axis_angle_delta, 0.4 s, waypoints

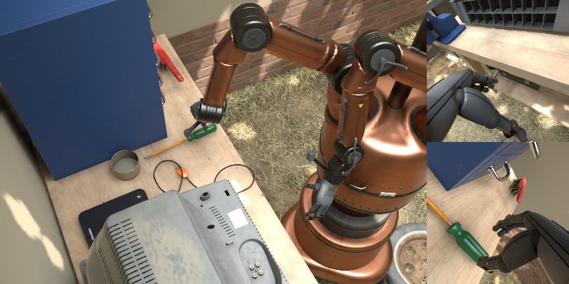R 130 -576 77, -11 11 -99, -70 -72 0, 48, tips 12 9 104, 20 70 106, 5 70 105, -8 34 55. L 289 -171 46, -7 -45 -89, -94 -27 21, 81, tips 13 10 103, 18 -89 104, 3 -89 105, -11 -90 102. Camera 1044 -200 1384, -53 -20 -82, -33 94 -1

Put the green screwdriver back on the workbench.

right position: 0.3 -0.3 -0.7; rotation: 0.76 0.62 0.21 2.6; gripper: 4.8; thumb: 0.0 0.1 0.0; index: 0.0 0.0 0.0; middle: 0.0 0.0 0.0; ring: 0.0 0.0 0.0
left position: 0.0 0.0 0.0
